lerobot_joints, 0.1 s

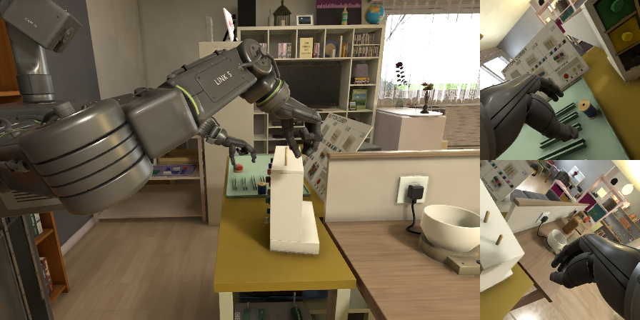R joints 105 60 -83 102 70 -75 45, 583 -281 1061, 14 0 -99, 99 -3 14, 6, tips 12 30 105, 20 48 105, 5 48 105, -8 34 56, -17 33 50. L joints 106 51 -117 109 40 -43 78, 606 181 907, 28 -9 -96, -95 14 -29, 56, tips 13 -4 105, 20 -73 106, 6 -73 106, -8 -34 56, -17 -33 50. Torso joints 624. Base. Camera 308 -769 1200, 27 92 -27, 96 -29 -2
{"right_j1.pos": 104.5, "right_j2.pos": 60.4, "right_j3.pos": -83.2, "right_j4.pos": 102.5, "right_j5.pos": 69.7, "right_j6.pos": -74.6, "right_j7.pos": 45.3, "right_grip.pos": 7, "right_thumb_x.pos": 12.0, "right_thumb_y.pos": 30.0, "right_thumb_z.pos": 104.8, "right_index_x.pos": 19.8, "right_index_y.pos": 48.3, "right_index_z.pos": 105.3, "right_middle_x.pos": 4.8, "right_middle_y.pos": 48.4, "right_middle_z.pos": 104.7, "right_ring_x.pos": -8.1, "right_ring_y.pos": 33.9, "right_ring_z.pos": 55.6, "right_little_x.pos": -17.5, "right_little_y.pos": 33.2, "right_little_z.pos": 49.9, "left_j1.pos": 105.8, "left_j2.pos": 51.4, "left_j3.pos": -116.7, "left_j4.pos": 108.7, "left_j5.pos": 40.4, "left_j6.pos": -42.8, "left_j7.pos": 78.0, "left_grip.pos": 70, "left_thumb_x.pos": 12.8, "left_thumb_y.pos": -4.4, "left_thumb_z.pos": 105.1, "left_index_x.pos": 19.5, "left_index_y.pos": -73.4, "left_index_z.pos": 105.7, "left_middle_x.pos": 5.6, "left_middle_y.pos": -73.4, "left_middle_z.pos": 105.6, "left_ring_x.pos": -8.0, "left_ring_y.pos": -34.2, "left_ring_z.pos": 55.8, "left_little_x.pos": -17.4, "left_little_y.pos": -33.0, "left_little_z.pos": 49.6, "t1.pos": 624.1, "forward.pos": 0.0, "left.pos": 0.0, "turn_left.pos": 0.0}

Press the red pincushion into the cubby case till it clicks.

{"right_j1.pos": 104.6, "right_j2.pos": 60.4, "right_j3.pos": -83.2, "right_j4.pos": 102.4, "right_j5.pos": 69.7, "right_j6.pos": -74.7, "right_j7.pos": 45.3, "right_grip.pos": 7, "right_thumb_x.pos": 11.6, "right_thumb_y.pos": 30.6, "right_thumb_z.pos": 104.1, "right_index_x.pos": 19.1, "right_index_y.pos": 47.7, "right_index_z.pos": 105.2, "right_middle_x.pos": 4.8, "right_middle_y.pos": 48.5, "right_middle_z.pos": 104.7, "right_ring_x.pos": -8.2, "right_ring_y.pos": 33.9, "right_ring_z.pos": 54.9, "right_little_x.pos": -17.3, "right_little_y.pos": 33.2, "right_little_z.pos": 50.1, "left_j1.pos": 107.3, "left_j2.pos": 54.5, "left_j3.pos": -120.8, "left_j4.pos": 102.1, "left_j5.pos": 48.8, "left_j6.pos": -39.2, "left_j7.pos": 70.7, "left_grip.pos": 70, "left_thumb_x.pos": 12.8, "left_thumb_y.pos": -4.5, "left_thumb_z.pos": 105.1, "left_index_x.pos": 19.5, "left_index_y.pos": -73.6, "left_index_z.pos": 105.7, "left_middle_x.pos": 5.5, "left_middle_y.pos": -73.6, "left_middle_z.pos": 105.6, "left_ring_x.pos": -8.0, "left_ring_y.pos": -34.2, "left_ring_z.pos": 55.9, "left_little_x.pos": -17.2, "left_little_y.pos": -33.0, "left_little_z.pos": 49.6, "t1.pos": 623.6, "forward.pos": 0.0, "left.pos": 0.2, "turn_left.pos": 0.0}
